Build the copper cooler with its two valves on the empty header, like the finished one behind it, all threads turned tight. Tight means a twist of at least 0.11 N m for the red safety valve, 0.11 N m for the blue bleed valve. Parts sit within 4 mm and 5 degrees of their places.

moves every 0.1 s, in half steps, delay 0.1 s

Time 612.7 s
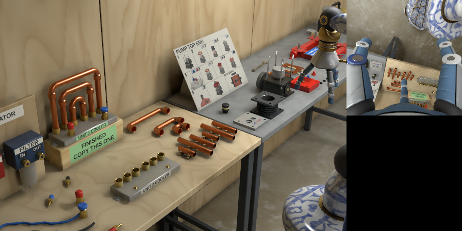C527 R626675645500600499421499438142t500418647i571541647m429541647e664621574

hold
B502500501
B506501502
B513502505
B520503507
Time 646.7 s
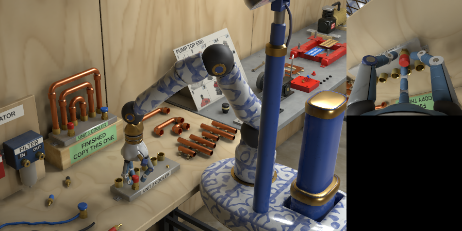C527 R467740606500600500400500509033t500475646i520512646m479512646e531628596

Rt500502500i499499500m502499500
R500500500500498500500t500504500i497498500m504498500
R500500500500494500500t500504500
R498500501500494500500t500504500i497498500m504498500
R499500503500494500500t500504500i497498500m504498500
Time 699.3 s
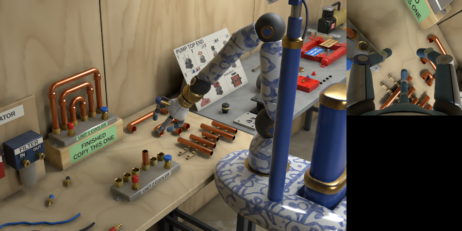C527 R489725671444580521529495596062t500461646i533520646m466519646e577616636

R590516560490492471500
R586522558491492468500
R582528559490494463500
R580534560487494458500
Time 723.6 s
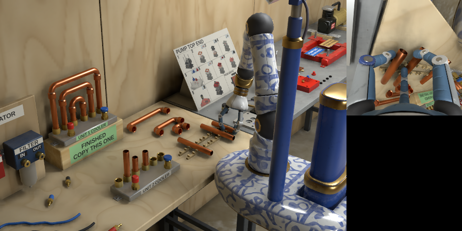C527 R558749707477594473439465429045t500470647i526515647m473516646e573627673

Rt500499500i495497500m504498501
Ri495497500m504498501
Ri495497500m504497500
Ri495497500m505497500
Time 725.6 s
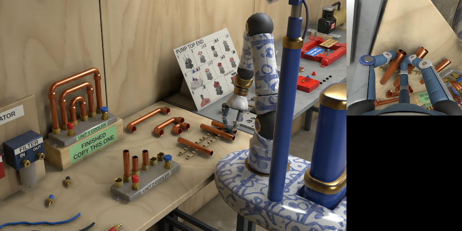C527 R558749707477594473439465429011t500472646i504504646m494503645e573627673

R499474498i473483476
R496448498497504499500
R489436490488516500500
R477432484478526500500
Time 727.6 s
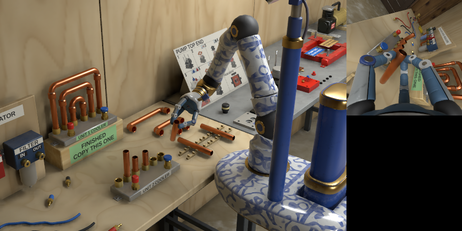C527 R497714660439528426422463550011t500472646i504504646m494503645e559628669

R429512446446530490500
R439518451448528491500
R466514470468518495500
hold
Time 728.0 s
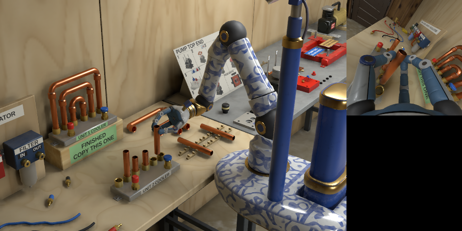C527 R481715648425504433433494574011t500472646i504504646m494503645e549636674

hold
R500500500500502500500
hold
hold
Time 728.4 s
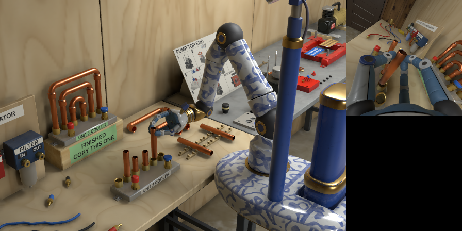C527 R480716647423501436436498577011t500472646i504504646m494503645e548637675

R497504502
R492506503
R494510502
R498516501
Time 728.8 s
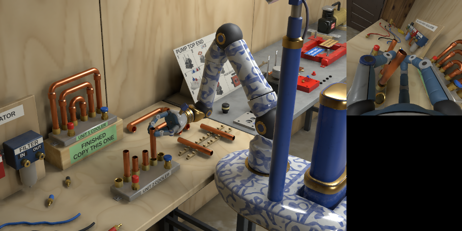C527 R479716647423501436436498577011t500472646i504504646m494503645e548638676

R501518502
R501520502
R502520499
R502518499
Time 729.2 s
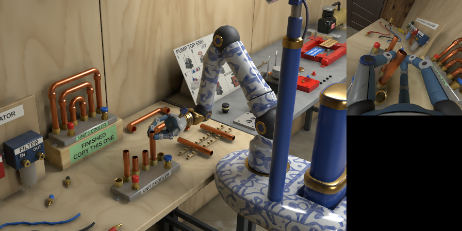C527 R479720648423501436436497577011t500472646i504504646m494503645e545641678

R500516500
R500512500501500502500
R502506499
hold
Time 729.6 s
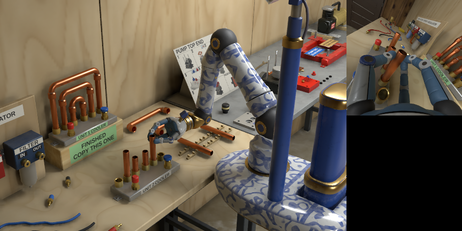C527 R479724647423501436436497577011t500472646i504504646m494503645e544644681

hold
hold
R501500502t500513496i485491490m514492491
R502500503t500501500i499500500m501500500
R505498504t500499500i501500500m499500500
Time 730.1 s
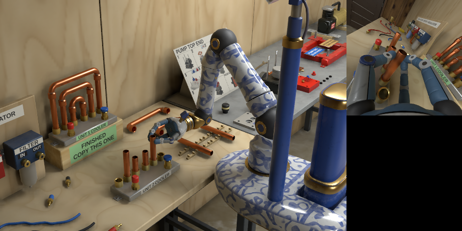C527 R479724648423501436436497577012t500471646i505504647m494503646e544644681

R509494506t500499499i501500499m499501499
R515488512t500499499i501500499m499500499
R521480517499500498500t500498499i502501499m498501499
R521470522500502488500t500492500i510506499m489506500
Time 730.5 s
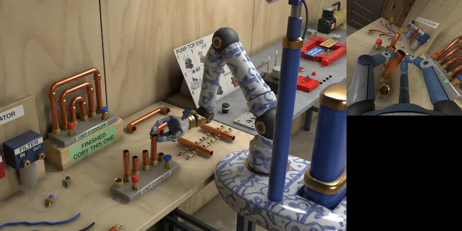C527 R482722650423501436436497577016t500469646i507505647m492504646e545643681

R521464525503506476500t500486501i520511500m480512501
R522468526505512463500t500483501i526514501m476514502
R521476529504518452500t500482501i525514501m477513501
R519484533505524446500t500489500
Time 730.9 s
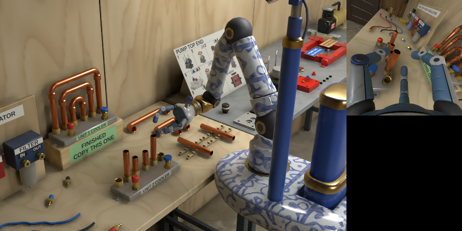C527 R487716656421520442442509581057t500454647i526516647m472516647e555631670

R520490537505528446500t500496500
R521498536505530446500t500502500m497502500
R521504539505532446500t500504500
R520508537508532450500t500504500
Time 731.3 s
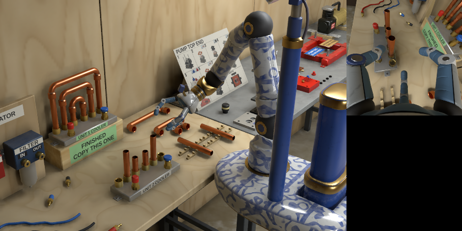C527 R491716664426554460468525592079t500447647i539523647m461522647e568619651

R521512539510532450500t500504500
R523514538510532450500t500504500
R522516538511532452500t500505500
R522520538514534452500
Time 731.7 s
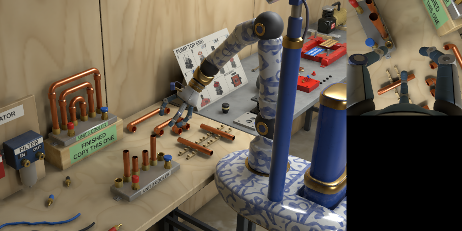C527 R497720673445581480501524597076t500452647i539523647m461522647e575617641

R524524537514536452500
R526530536514538452500
R525538534513540453500
R523548531515542454500
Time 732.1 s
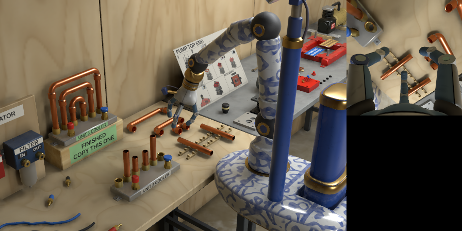C527 R503726682474597501534508594074t500455647i539523647m461522647e573617641

R519554528518542455500
R516558525521540455500
R514560522521538460500
R508538512515522476500
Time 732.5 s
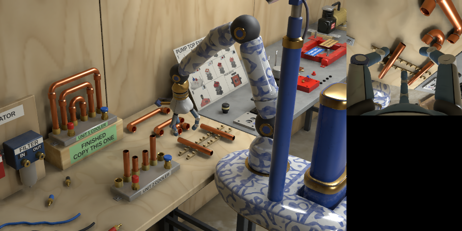C527 R508738689509598517559481578074t500455647i539523647m461522647e557621647

hold
R506502498502502496500
hold
hold
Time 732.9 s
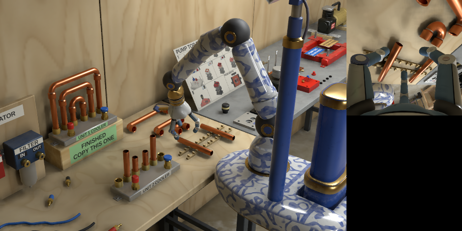C527 R509741690518596522563472573074t500455647i539523647m461522647e550625648

hold
hold
R503514498t500505500i496497500m505498500
R506526498498498501500
R506528498t500506500i496497500m505497500
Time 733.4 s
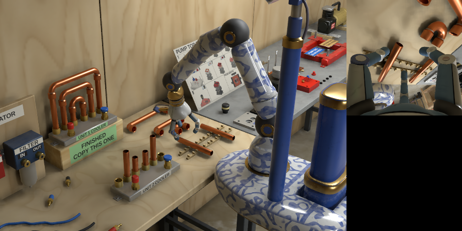C527 R509742690518596522562472573072t500456647i538523647m462522647e549625648

R503524498t500506500i495497500m505497500
R502522499t500506500i495497500m505497500
R500520500t500506500i495497500m505497500
R500514500t500506500i495497500m505497500
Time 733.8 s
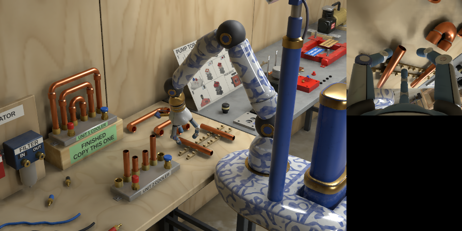C527 R510748690518596521562472574058t500464647i533519647m468519647e546627649

Rt500506500i495497500m505497500
Rt500506500i495497500m505497500
Rt500506500i495497500m505497500
Rt500506500i495497500m505497500
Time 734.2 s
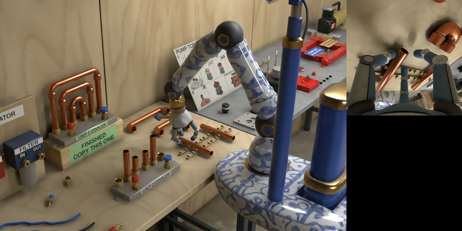C527 R510749690518596521562473573045t500471647i527516647m474515647e545627650

Rt500500499i495497500m505497500
Ri495497500m505497500
Ri495497500m505497500
Ri495497500m505497500
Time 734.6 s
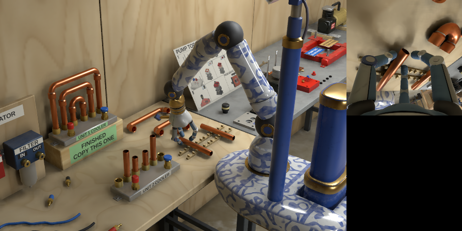C527 R510749690518596521562473574035t500472647i522512647m479512647e545627650

Ri495497500m505497500
Ri495497499m505497499
Ri495497499m505497499
Ri495497499m505497499
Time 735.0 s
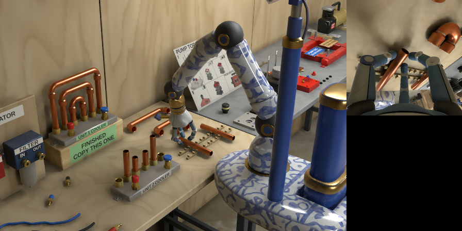C527 R510749690518596521562473573027t500472646i516509647m485509647e545627650

Ri495497500m504497500
Ri496497500m504498500
Ri496497500m499500500
Ri495497500
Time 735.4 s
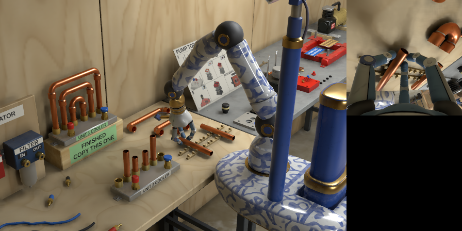C527 R510749690518596521562473573021t500471647i512507647m489507647e545627650

Rt500501500i495496499
Ri494496499
Rt500505499i493495496m505497498
Rt500515494i482489487m517490489
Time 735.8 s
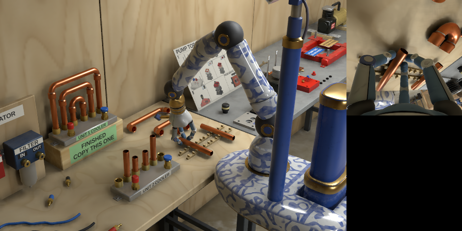C527 R510749690518596521562473574020t500471647i508506648m488507646e545627650

Rt500524489i474483477m527485480
Rt500526487i474482475m526485479
Rm525485479
Ri475483477
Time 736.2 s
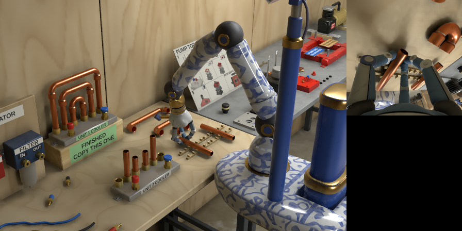C527 R510749690518596521562473574011t500473646i504505645m493504644e545627650

Rt500525488
R500494500
R497472499
R494448499498500504500
R481436496492498513500
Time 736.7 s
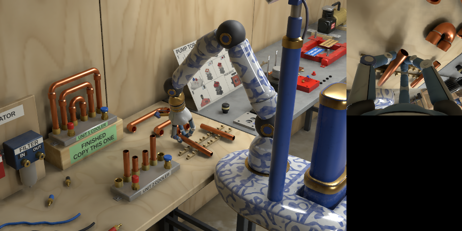C527 R509745690517596521562473574011t500473646i503505645m493504644e546626649

R463432495487498523500i474482476
R447432496485498532500
R435430495486496540500
R427436498492500546500
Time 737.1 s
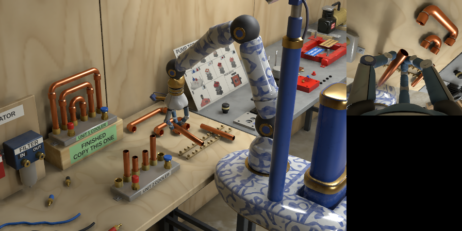C527 R499730688497599512564493576011t500473646i503505645m493504644e557622647

R425446502497504550500
R422460498504510550500
R423474493507516548500
R422486480509518549500
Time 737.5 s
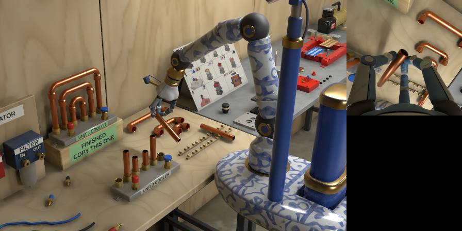C527 R481719688462591513566517573011t500473646i503505645m493504644e564619644

R423494467510520551500
R429496446510518551500
R434496426510516548500
R446490411512512544500
